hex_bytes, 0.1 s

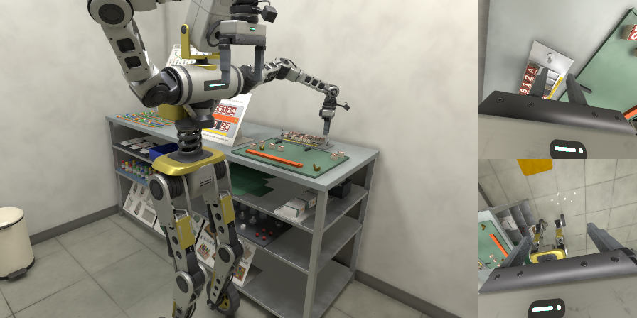R 11 59 750, 0 100 0, -64 0 -76, 110. L 464 385 1533, 0 100 0, -43 0 -90, 37. Base. Camera 1326, 1 34 94, 100 -2 0

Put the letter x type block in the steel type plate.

8008008008008008000008519367FF7FA7F86AFAA5800800800
